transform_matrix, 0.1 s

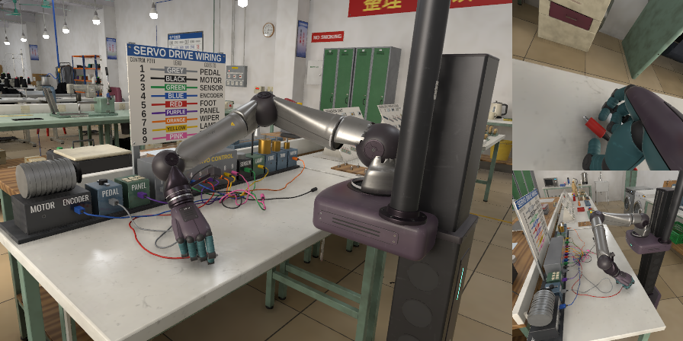R 295 358 -4, -7 -18 -98, -93 38 0, 15, tips 17 26 106, 17 69 108, 6 43 75, -10 40 67, -21 39 60. Base. Camera -268 855 403, 63 -74 -25, -75 -66 4
matrix: -0.371 -0.926 -0.071 0.295 -0.909 0.378 -0.176 0.358 0.190 -0.001 -0.982 -0.004; gripper: 0.015; thumb: 0.017 0.026 0.106; index: 0.017 0.069 0.108; middle: 0.006 0.043 0.075; ring: -0.010 0.040 0.067; little: -0.021 0.039 0.060
base: 0.000 0.000 0.000

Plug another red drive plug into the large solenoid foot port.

matrix: -0.372 -0.926 -0.071 0.295 -0.909 0.379 -0.176 0.358 0.190 -0.001 -0.982 -0.005; gripper: 0.011; thumb: 0.017 0.031 0.106; index: 0.017 0.064 0.108; middle: 0.006 0.044 0.075; little: -0.021 0.040 0.060
